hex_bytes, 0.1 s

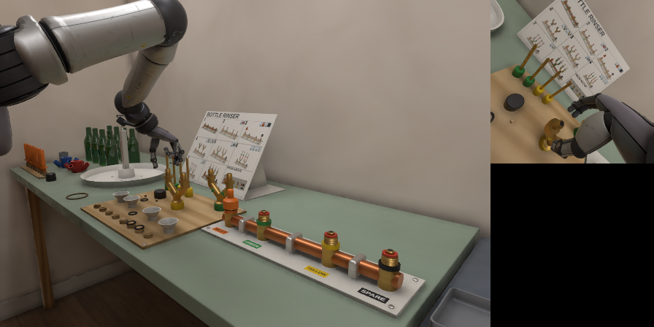R -233 188 937, 1 100 -1, 79 0 61, 51, tips 12 8 104, 20 71 105, 5 71 105, -8 34 55. Base. Camera 318, 0 20 98, 100 1 0

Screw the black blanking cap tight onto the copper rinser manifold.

8FA84588280A7FD70F5DC800800800800800800800800800800800800800800800
